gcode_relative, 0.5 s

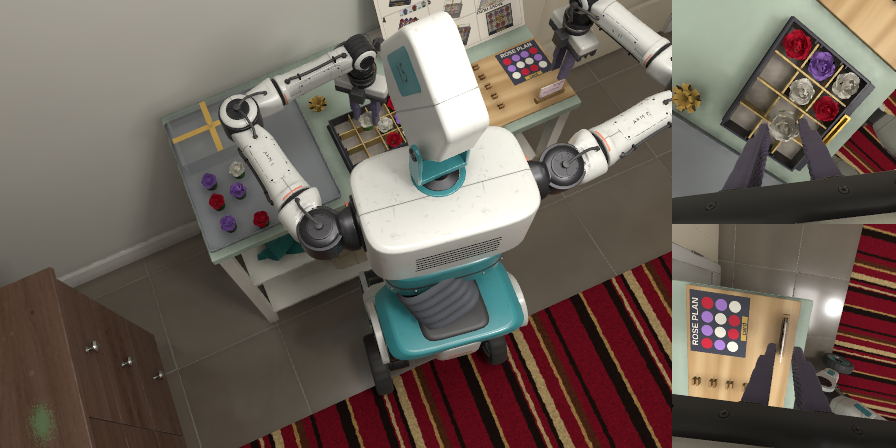R 413 -447 127, 0 0 -100, -99 -15 0, 22. L 436 60 119, 0 0 -100, -59 -81 0, 40. Base. Camera -426 208 1461, 40 0 -92, -24 -96 -11

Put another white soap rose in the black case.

T2 G91 G1 X-0.7 Y0.3 Z-29.7 A0.0 B0.0 C0.0 S35.6
